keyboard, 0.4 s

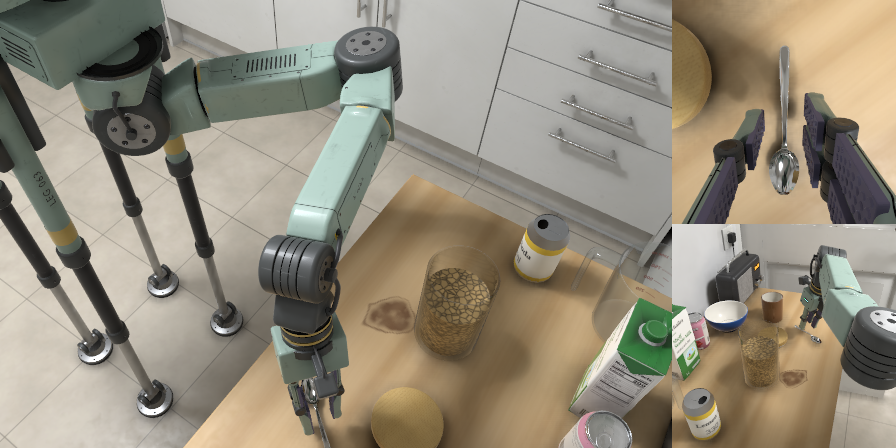R -15 789 312, 9 96 -28, -95 0 -30, 30. Camera 842, 1 78 63, 100 -1 0

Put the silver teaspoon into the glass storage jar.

> f17 w1 x5
